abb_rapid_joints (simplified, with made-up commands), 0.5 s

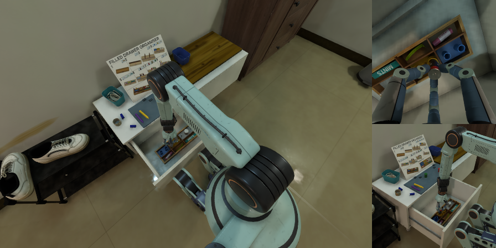R joints 3 66 96 37 12 -69, 410 2 104, -8 11 -99, 87 49 -1, 21, tips 0 -18 146, 17 10 146, -16 9 146. Torso joints 2. Base. Camera 72 167 1048, 34 -32 -89, -68 -73 0
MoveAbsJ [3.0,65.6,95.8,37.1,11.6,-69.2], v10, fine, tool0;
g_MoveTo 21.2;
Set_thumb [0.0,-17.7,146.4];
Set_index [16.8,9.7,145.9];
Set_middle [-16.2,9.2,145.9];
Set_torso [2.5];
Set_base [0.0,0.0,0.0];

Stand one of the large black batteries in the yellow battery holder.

MoveAbsJ [3.0,66.5,95.2,40.7,10.9,-73.2], v30, fine, tool0;
g_MoveTo 6.5;
Set_thumb [0.0,-9.8,142.9];
Set_index [6.1,3.4,140.7];
Set_middle [-5.6,3.4,140.7];
Set_base [-0.1,0.1,0.0];
